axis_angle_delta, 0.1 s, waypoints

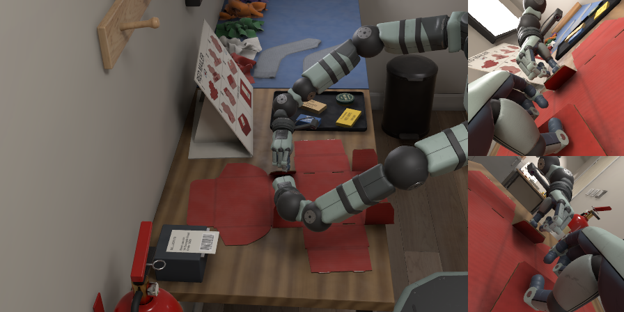R 589 -45 49, 0 46 -89, 17 88 45, 10, tips 15 24 90, 15 56 91, 5 36 63, -8 34 55. L 587 69 48, 0 -46 -89, -16 88 -45, 9, tips 16 -24 91, 14 -56 91, 5 -37 63, -9 -34 55. Base. Camera 634 1405 1105, 5 -82 -57, -100 -3 -5

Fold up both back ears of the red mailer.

right position: 0.0 1.9 -3.6; rotation: 1.00 -0.05 0.01 3.0; gripper: 1.1; thumb: 0.0 -0.2 0.1; index: 0.0 0.0 0.0; middle: 0.0 0.0 0.0; ring: 0.0 0.0 0.0
left position: 0.0 -2.0 -3.6; rotation: -1.00 -0.07 0.00 3.1; gripper: 1.2; thumb: -0.1 0.3 0.1; index: 0.0 0.0 0.0; middle: 0.0 0.0 0.0; ring: 0.1 0.0 0.0
base: 0.1 0.0 0.1
